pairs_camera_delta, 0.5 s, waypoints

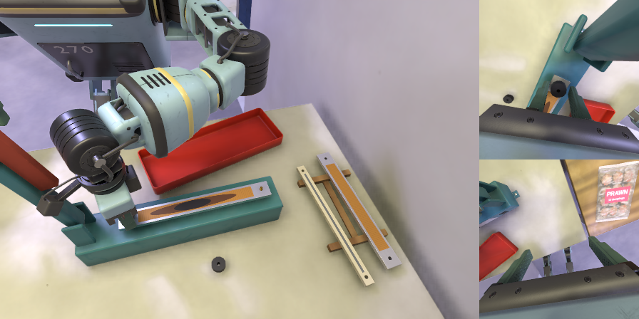R -473 -71 524, -4 61 79, -100 4 -8, 110. L -216 103 579, -3 61 79, -50 -70 52, 38. Base. Camera 636, 4 -61 -79

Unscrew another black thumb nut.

R: position x=+0 y=+1 z=+1 rotation rx=+0.1 ry=+0.0 rz=+0.0 | L: position x=+0 y=+1 z=+1 rotation rx=-2.0 ry=+38.6 rz=+50.1 | base forward=+0 left=+0 turn_left=+0.0
